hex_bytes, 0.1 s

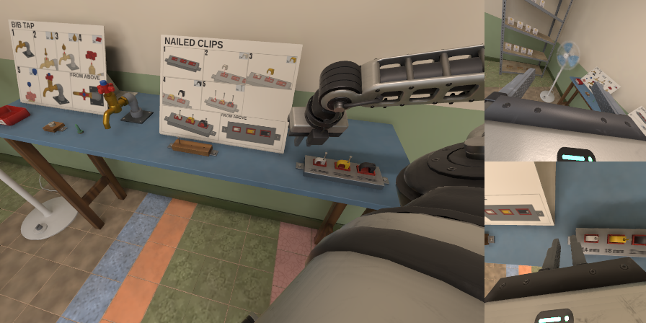R 157 336 417, 0 89 45, 100 1 -1, 20. L -566 7 -184, -71 7 71, 68 -23 70, 110. Head -40 44. Camera 431, 0 70 71, 100 0 0

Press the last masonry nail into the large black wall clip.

83E6DA82682B7FF7A5D14800800800800800800000800800
